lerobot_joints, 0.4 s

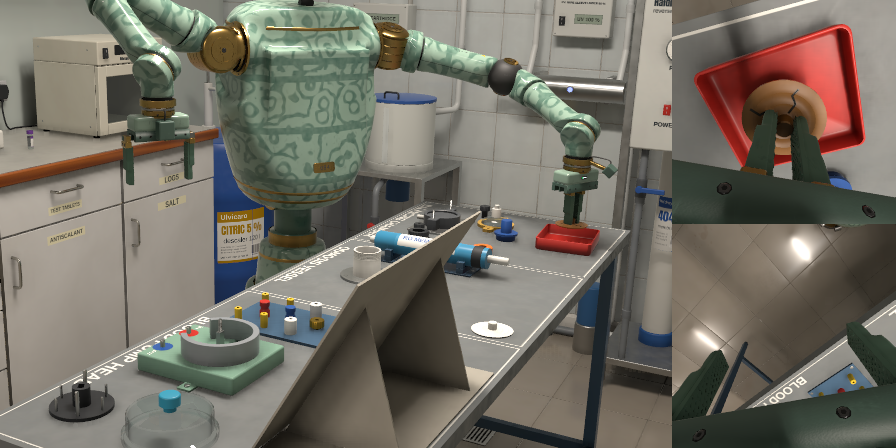R joints 6 121 -29 120 125 -62 33, 308 -479 225, 0 0 -100, 0 100 0, 110. L joints 74 58 -90 64 -116 82 -14, 495 489 66, -1 0 -100, 5 -100 0, 14. Torso joints 388. Base. Camera 1960 -1121 601, -81 52 -26, 53 85 3
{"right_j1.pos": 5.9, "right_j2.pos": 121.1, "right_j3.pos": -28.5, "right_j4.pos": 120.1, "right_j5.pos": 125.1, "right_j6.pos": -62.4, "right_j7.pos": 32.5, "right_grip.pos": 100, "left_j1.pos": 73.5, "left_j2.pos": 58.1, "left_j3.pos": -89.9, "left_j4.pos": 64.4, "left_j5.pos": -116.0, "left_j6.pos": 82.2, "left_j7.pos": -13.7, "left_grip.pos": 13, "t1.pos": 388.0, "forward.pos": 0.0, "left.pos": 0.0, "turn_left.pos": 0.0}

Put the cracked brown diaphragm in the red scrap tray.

{"right_j1.pos": 5.8, "right_j2.pos": 121.1, "right_j3.pos": -28.4, "right_j4.pos": 120.0, "right_j5.pos": 125.1, "right_j6.pos": -62.4, "right_j7.pos": 32.6, "right_grip.pos": 100, "left_j1.pos": 71.4, "left_j2.pos": 56.4, "left_j3.pos": -89.5, "left_j4.pos": 61.7, "left_j5.pos": -115.2, "left_j6.pos": 80.0, "left_j7.pos": -14.0, "left_grip.pos": 4, "t1.pos": 388.0, "forward.pos": 0.1, "left.pos": -0.1, "turn_left.pos": 0.0}
